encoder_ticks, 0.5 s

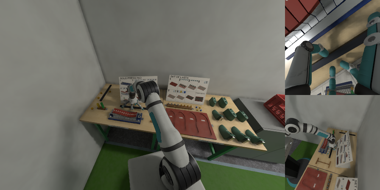R joints -10 57 74 0 49 31, 699 115 817, -1 0 -100, 94 -35 0, 43, tips 0 -29 132, 113 -36 129, 17 24 133, -17 24 133, -113 -37 129. Torso joints 683. Base. Camera 24 169 1634, 70 -16 -69, -23 -97 0
1933,2702,2888,2048,2605,2397,43,0,-29,132,113,-36,129,17,24,133,-17,24,133,-113,-37,129,683,0,0,2048

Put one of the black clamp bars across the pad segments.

1935,2720,2887,2046,2586,2396,41,0,-27,132,112,-36,130,16,23,132,-16,23,133,-113,-37,129,683,0,0,2048
